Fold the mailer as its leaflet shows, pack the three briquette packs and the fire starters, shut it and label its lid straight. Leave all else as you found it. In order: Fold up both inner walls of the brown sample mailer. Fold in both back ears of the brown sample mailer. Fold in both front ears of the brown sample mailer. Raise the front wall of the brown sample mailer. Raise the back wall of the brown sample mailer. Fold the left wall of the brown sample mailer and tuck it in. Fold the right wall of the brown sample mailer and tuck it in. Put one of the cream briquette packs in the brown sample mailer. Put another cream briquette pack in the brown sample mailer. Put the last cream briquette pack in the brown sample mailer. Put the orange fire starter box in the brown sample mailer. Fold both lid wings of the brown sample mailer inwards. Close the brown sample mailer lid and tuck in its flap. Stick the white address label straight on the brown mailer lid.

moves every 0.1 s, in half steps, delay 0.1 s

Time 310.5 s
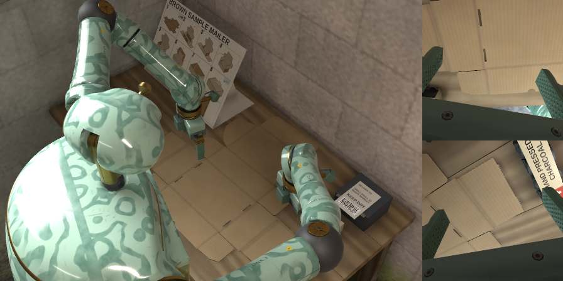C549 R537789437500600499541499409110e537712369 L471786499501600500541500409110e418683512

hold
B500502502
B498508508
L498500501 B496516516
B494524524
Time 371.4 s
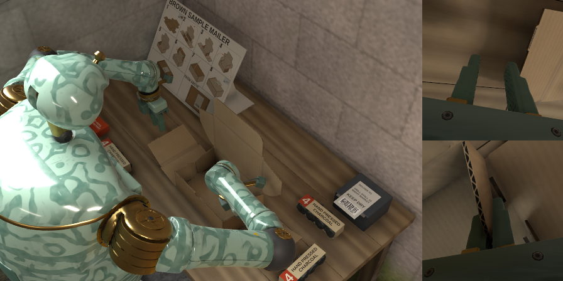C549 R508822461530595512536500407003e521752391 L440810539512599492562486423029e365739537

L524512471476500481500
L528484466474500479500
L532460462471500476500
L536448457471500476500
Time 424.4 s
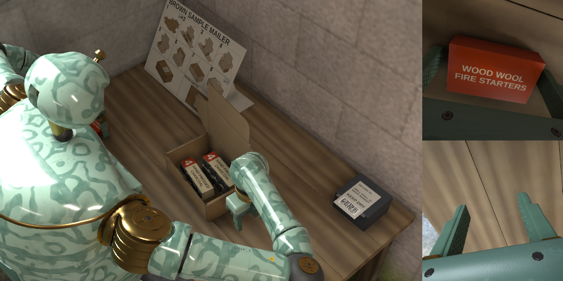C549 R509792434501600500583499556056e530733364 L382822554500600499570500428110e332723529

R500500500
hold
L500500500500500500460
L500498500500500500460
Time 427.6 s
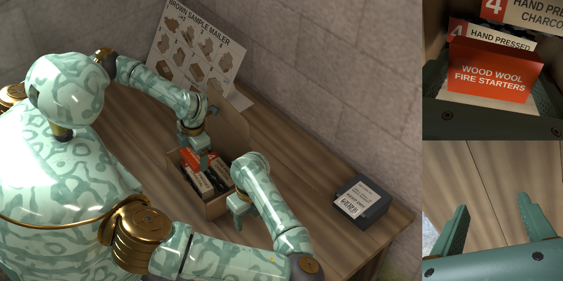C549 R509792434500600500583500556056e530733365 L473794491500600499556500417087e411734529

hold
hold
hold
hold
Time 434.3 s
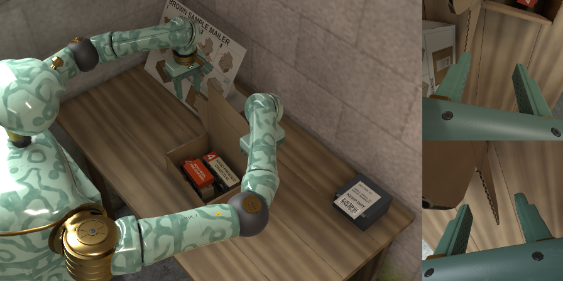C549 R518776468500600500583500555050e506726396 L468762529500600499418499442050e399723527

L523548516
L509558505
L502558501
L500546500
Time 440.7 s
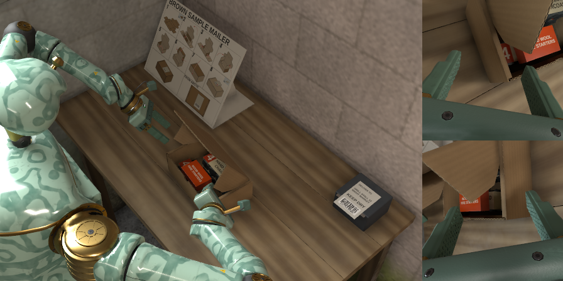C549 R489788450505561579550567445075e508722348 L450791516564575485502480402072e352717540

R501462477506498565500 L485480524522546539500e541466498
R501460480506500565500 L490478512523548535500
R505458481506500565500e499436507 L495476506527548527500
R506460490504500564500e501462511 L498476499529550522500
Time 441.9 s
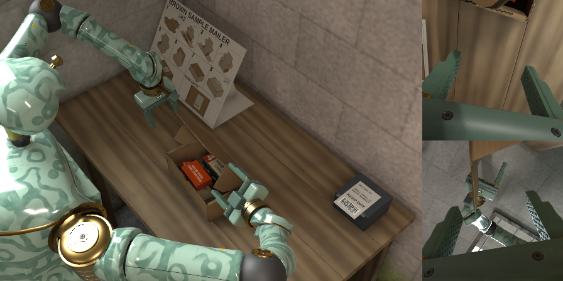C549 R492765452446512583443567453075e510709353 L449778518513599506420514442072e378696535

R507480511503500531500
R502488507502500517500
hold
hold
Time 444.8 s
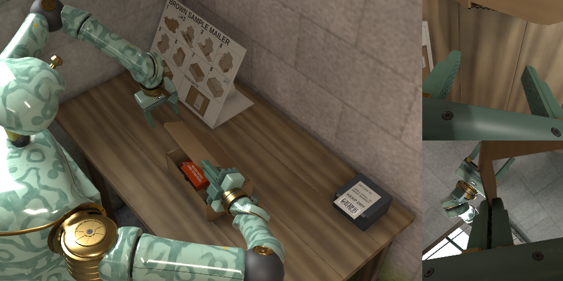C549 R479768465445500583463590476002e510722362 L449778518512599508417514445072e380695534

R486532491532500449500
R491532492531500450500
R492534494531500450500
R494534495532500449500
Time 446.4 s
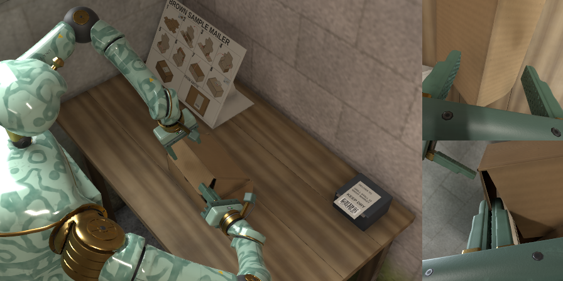C549 R477790464444500583569555547002e504746360 L468781488520597513419524446072e405694520

L532532477
R500500500 L526530493
L518522500500500500500
hold
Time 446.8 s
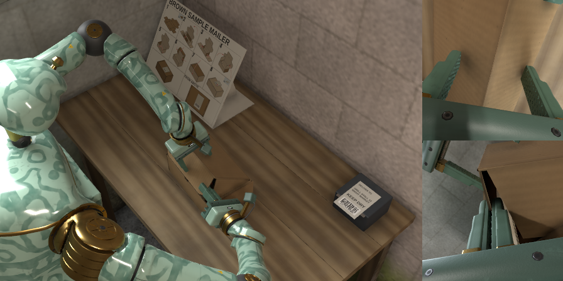C549 R477790464445500583570554547002e503746361 L475788483520597513419523446072e413700514

hold
L502502501
hold
R497498500498498499510
R497498500498498499507
hold
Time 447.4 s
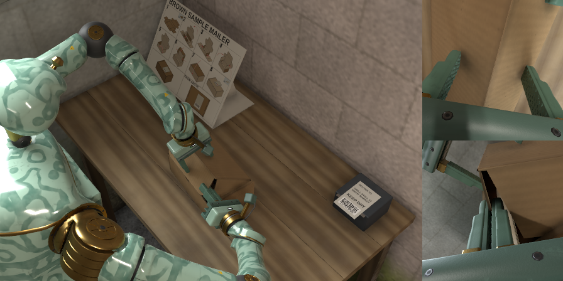C549 R477790464445499583570554546011e503746360 L476788483519597513419523446072e414701514

R500498500500500500500
R512498486
R532498462500498500500
R554500451493502502500
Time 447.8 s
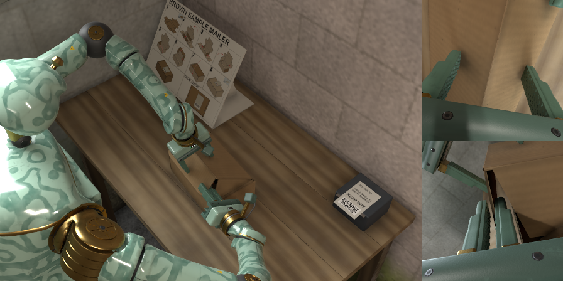C549 R478790463445500583570554546008e504746360 L476788483519597512419523446072e414701514

R568502465484508507500
R573504493471514513500
R573506522461522519500
R572506539452528523500
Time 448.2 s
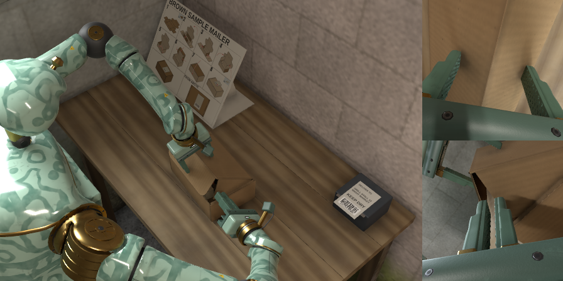C549 R491791456449507586569562536008e505740355 L476788483519597513419523446072e414701514

R568508544451528522500
R567510545451528522500
R561514546451528522500 L500500503
R554520550450530523500
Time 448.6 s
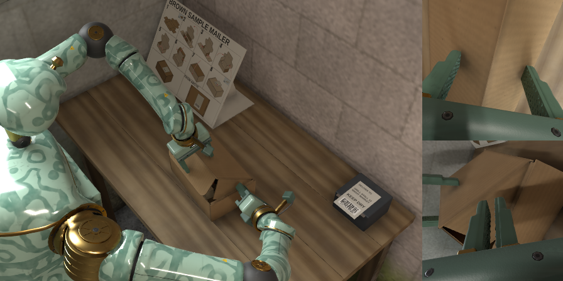C549 R506793465462530588561579499008e509732362 L476788483519597513419523446072e413701514

R548526555450530523500
R539530559454526521500
R531536562460522516500
R518540562473516511500
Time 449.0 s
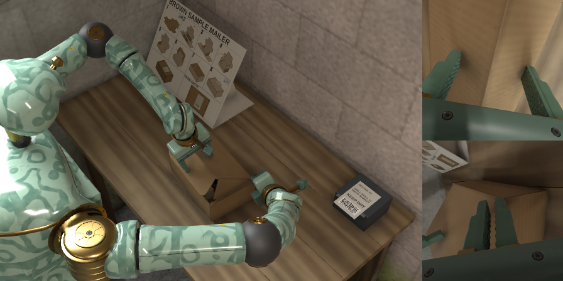C549 R516798476472554579544581460008e510721381 L476788483519597513419523446072e413701514

R501542561485508506500
R487538547e477542546
R477530528e488536514
R475520508e498520496
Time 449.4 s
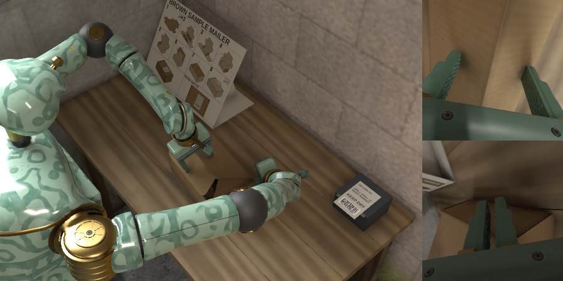C549 R518806488474563573536576447008e505725399 L476788483519597512419523446072e413701514

R473510495e503502490
R478504492 L505502504
L512508507500500500500
R493502499500500500500 L518512510499498502500
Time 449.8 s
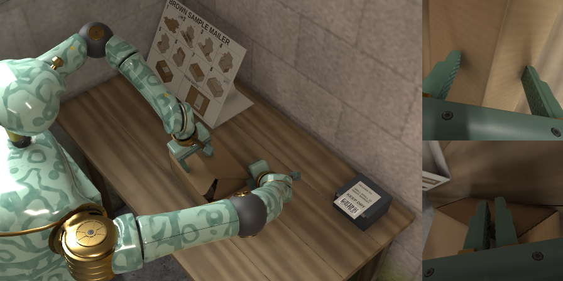C549 R513809488475563573537576447008e505727397 L476788484519597513419523446072e413701514

L521512509
L518508507
hold
hold
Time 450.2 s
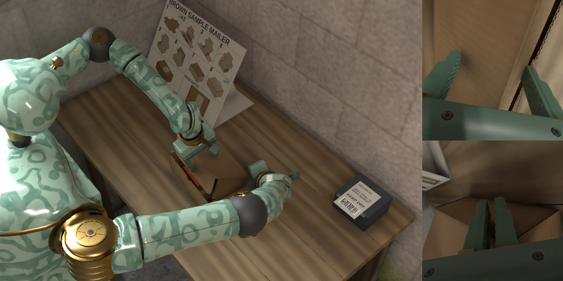C549 R513809488475563573537576447007e505727397 L479791486518598512419521445072e415704513

L501500498
hold
L501502498
L503508500
L504512501
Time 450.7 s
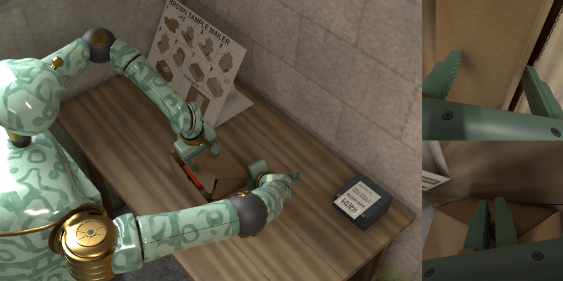C549 R513809488475563573537576447008e505727397 L480791486518598512419522445072e415704513

L503512500500500500500
L500510500
L495512496
L494514495
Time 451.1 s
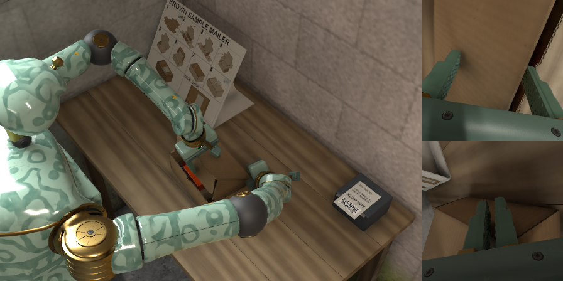C549 R513809488475563573537576447008e505727397 L480793486518598512419522445073e415706513

L492514494499500502500
L491512492497500503500
L488512493
L488512493497500503500
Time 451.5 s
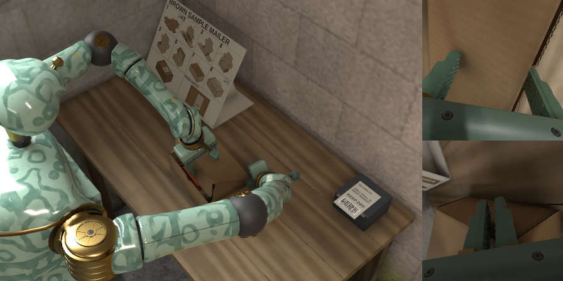C549 R513809488475563573537576447007e505727397 L479795485518598512419522445073e415707513

L488512493496500505500
L491514492
L491514492498500506500
L492516494493500512500
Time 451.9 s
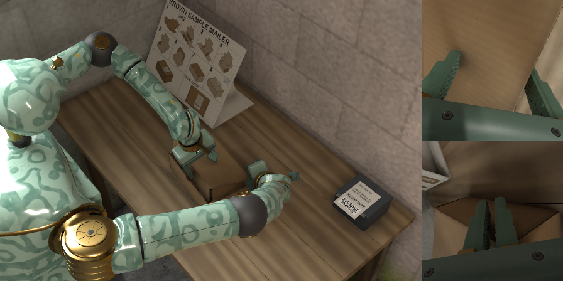C549 R512809488475563573537576447008e505727397 L478796484517598511419521445073e415708513

L494518495486500523500
L500500500501500498500
R500500500
hold
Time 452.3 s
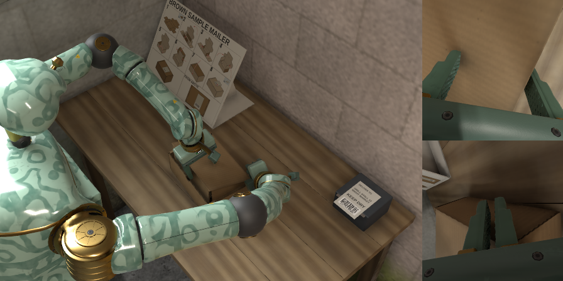C549 R512809488475563573537576447008e505727397 L478796484516598512419520445072e416708512

hold
hold
hold
L500500500500500500512
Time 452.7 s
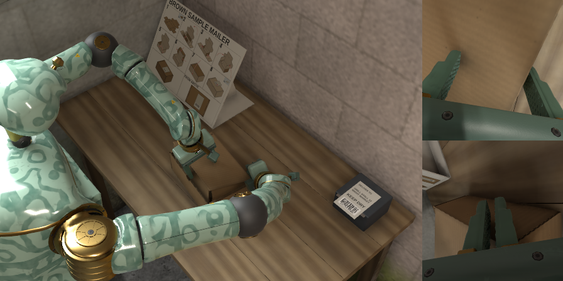C549 R512809488475563573537576447008e505727397 L478796484516598511419520445072e416708512

L500498500496504505500
L500496500492508509500
L500494500491506514500
L498494499491504514500
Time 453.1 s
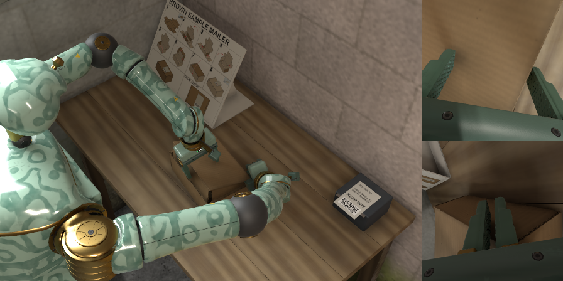C549 R512809488475563573537576447008e505727397 L478796484513599508417515447084e415709513

L495500496491502514500
L495506496491500514500
L494510495493500512500
L495512496493500512500
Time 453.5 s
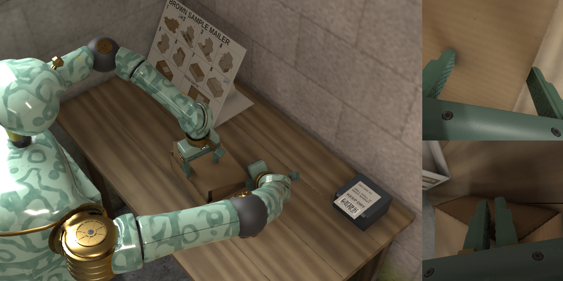C549 R512809488475563573537576447008e505727397 L477796484502600501415502447084e416711512

L495516496492500516500
L497516497490500518500
L497516497491500514500
L497516497495500509500
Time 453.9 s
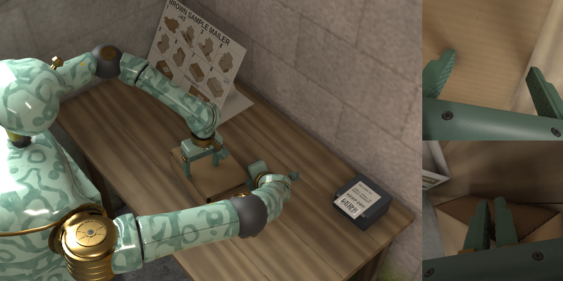C549 R512809488475563573537576447008e505727397 L477798484492600495415490448084e418715509

L498514499498500506500
L498514499497500503500
L498514499497500503500
L498516499
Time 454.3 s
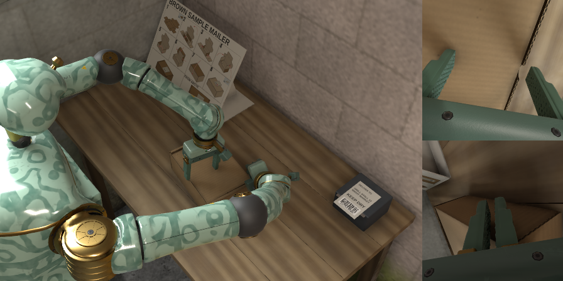C549 R512809488475563573537576447008e505727397 L477800484489599493416487448084e419718508

L498520499
L500500500500500500500
L498498499499500502500
hold
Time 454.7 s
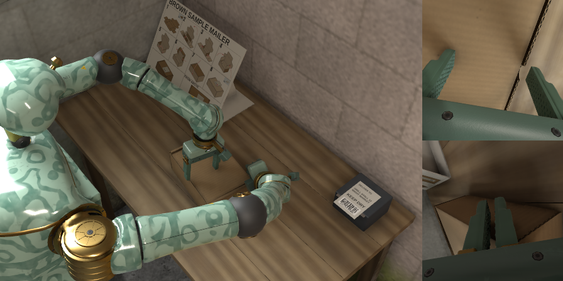C549 R512809488475563573537576447008e505727397 L477800484490599493416488448084e419718508

hold
hold
hold
R516476472500506500500 L496490499
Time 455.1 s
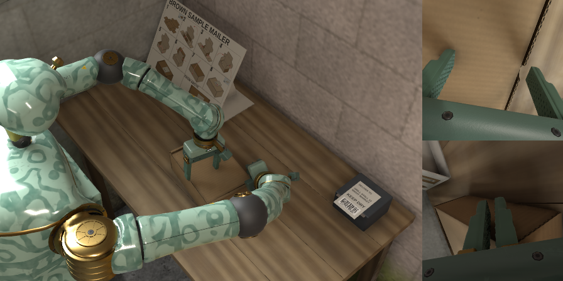C549 R512809488475563573537576447008e505727397 L477800484489599493416487448084e419718508

R532452443500512500500 L494476501
R543436424503516500500 L490452512504500495500
R546432423504522501500 L483436530508502491500
R554436435508536506500 L466436560506500492500
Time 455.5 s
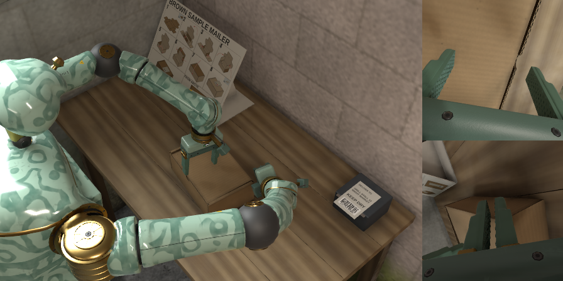C549 R519799476482562576532577444008e510719386 L475794485491599494415489448084e418715510

R565442450511550509500 L447446586504500495500
R571450458512558507500 L437458598501500496500e420462568
R576450462513560506500 L434464601
R577452460515560504500 L433466603501500498500
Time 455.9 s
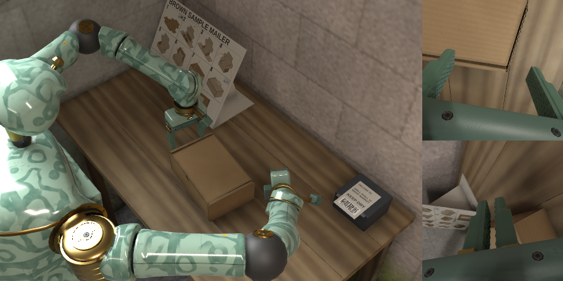C549 R533788466508556582507582443008e511715366 L465783503496600497415495448084e404705523

R579450459515560504500e482562422 L433466603503500500500
R578450456514560502500e477578434 L436468598503500497500
R578452453514560499500e474576453 L443470588
R577452455515560497500e478566474 L451476571
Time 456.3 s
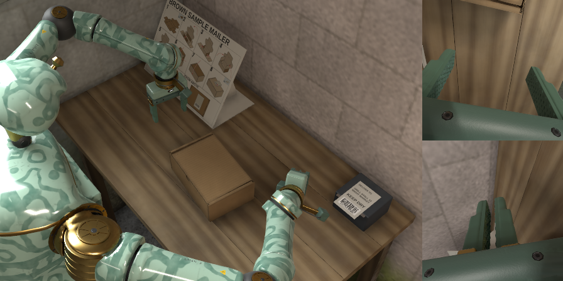C549 R549778458541549577482587454008e508725351 L452776523499600499415498448084e386701533

R571454458515556497500e482554490 L465482554503500500500
R555466465513544497500e487544500 L481492529
R540474474510534498500e491534505 L492496509
R522486487505520497500e495522506
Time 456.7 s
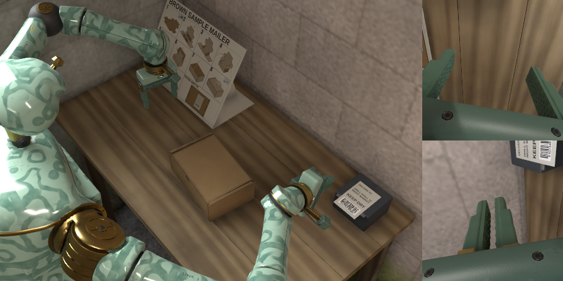C549 R562770450566543562469590470008e505736347 L446773533499600500415499448084e376700537

Re498510506
hold
hold
L500500500
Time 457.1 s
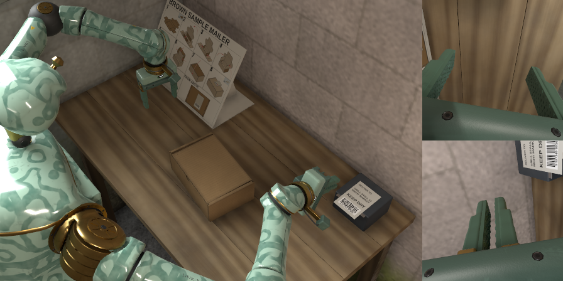C549 R564769449570541558469591474008e504739348 L445773533499600500415499448084e376700537

hold
hold
R499500502
hold
hold
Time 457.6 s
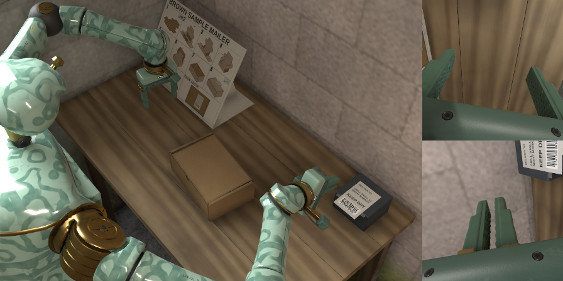C549 R564769450570541558469591474008e504739348 L446773533499600500415499448084e376700537

hold
R500504500e494520501 L498504499e500512503
R500518500e485560503 L500518500e498540509
R500538500499500502500e476598506 L500536500499500502500e497566513
R500552500e471618513 L500550500e498580514
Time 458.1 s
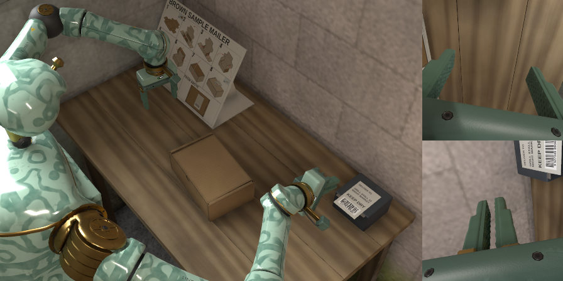C549 R564770450570541558469591474008e503744349 L446775533499600500415499448084e376703537

R500556500e469618516 L500554500e498578514
R498550499500500500500e472608518 L501550498e497570513
R500544497e473600519 L501544498e500564513
R501540498e472598524 L498538499e497562513
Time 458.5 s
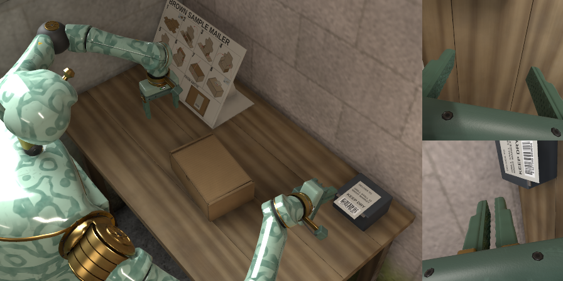C549 R564782450570542558468591473008e497767352 L446786533498600499415498448084e376719540

R498534499e469600531 L498534499e497560513
R498520499e467594540 L498522499e495548512
R498504499e471562535 L498504499e496526507
Re482528522 L498496499501500498500
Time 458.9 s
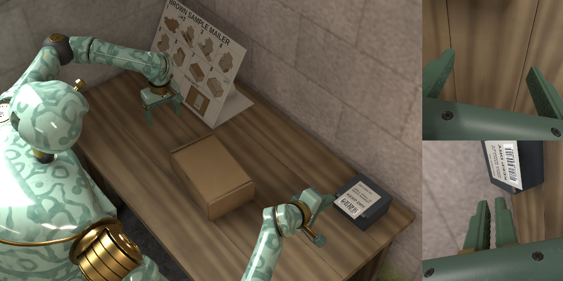C549 R564788450569542559468591473008e491787358 L446793533498600499415498448084e375731543

R498496499
hold
hold
L534500478497500495500
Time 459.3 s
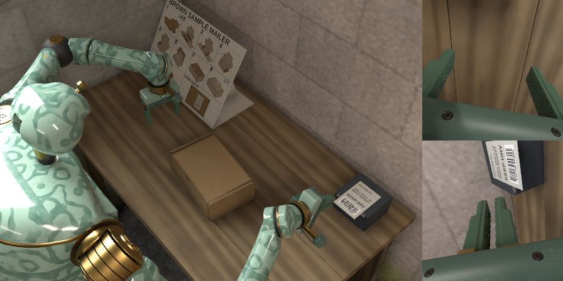C549 R564788449570541558468591473008e489791360 L446792533499600500415499448084e375732543

L569496458492498488500
L596492444490498484500
L607490438488498483500
L607490438490500481500
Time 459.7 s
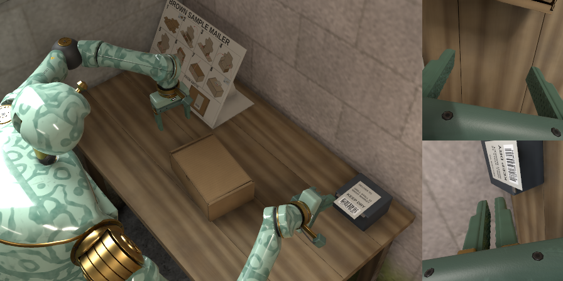C549 R564788449570542558468591473008e489791360 L458792526505600495415502447084e384733541

L598492441491500482500
L581492453493498484500
L559494466495498488500
L531496482
